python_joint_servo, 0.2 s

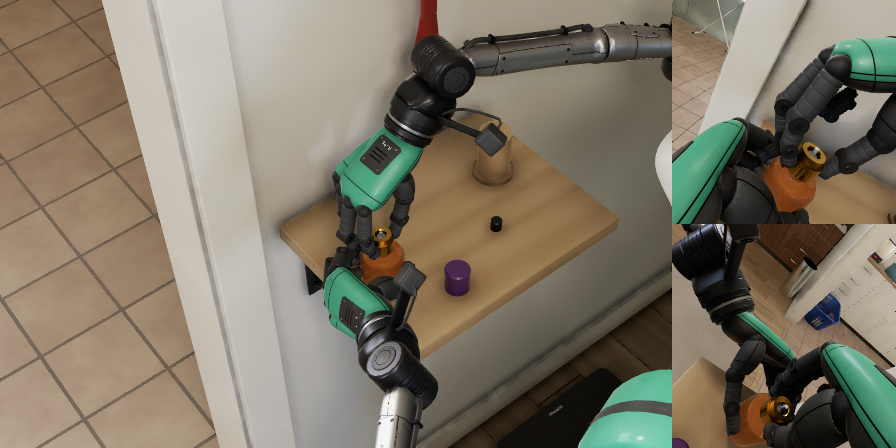R joints 83 38 -73 97 91 -63 -20, 501 -34 87, 1 3 -100, 27 96 3, 23, tips 15 23 125, 24 61 126, 6 61 126, -10 40 65, -22 39 59. L joints 49 47 -70 115 -2 -28 135, 504 -40 39, 19 -89 -40, -98 -20 -2, 44, tips 15 -13 124, 20 -72 125, 4 -73 125, -12 -73 121, -27 -88 109. Torso joints 229. Camera -20 659 1083, 43 -51 -74, -80 -59 -6
right.servo_j([1.443, 0.664, -1.266, 1.692, 1.593, -1.105, -0.351])
right.gripper.move(0.023)
right.move_thumb(0.015, 0.023, 0.125)
right.move_index(0.024, 0.061, 0.126)
right.move_middle(0.006, 0.061, 0.126)
right.move_ring(-0.010, 0.040, 0.065)
right.move_little(-0.022, 0.039, 0.059)
left.servo_j([0.856, 0.819, -1.217, 2.006, -0.035, -0.487, 2.362])
left.gripper.move(0.044)
left.move_thumb(0.015, -0.013, 0.124)
left.move_index(0.020, -0.072, 0.125)
left.move_middle(0.004, -0.073, 0.125)
left.move_ring(-0.012, -0.073, 0.121)
left.move_little(-0.027, -0.088, 0.109)
torso.move(0.229)

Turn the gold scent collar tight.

right.servo_j([1.435, 0.713, -1.296, 1.880, 1.192, -1.081, 0.325])
right.gripper.move(0.007)
right.move_thumb(0.017, 0.043, 0.120)
right.move_index(0.022, 0.050, 0.122)
right.move_middle(0.006, 0.053, 0.122)
right.move_ring(-0.010, 0.040, 0.062)
right.move_little(-0.020, 0.039, 0.056)
left.servo_j([0.851, 0.815, -1.219, 1.998, -0.030, -0.483, 2.368])
left.gripper.move(0.029)
left.move_thumb(0.016, -0.042, 0.117)
left.move_index(0.020, -0.055, 0.120)
left.move_middle(0.004, -0.063, 0.122)
left.move_ring(-0.011, -0.068, 0.121)
left.move_little(-0.032, -0.086, 0.110)
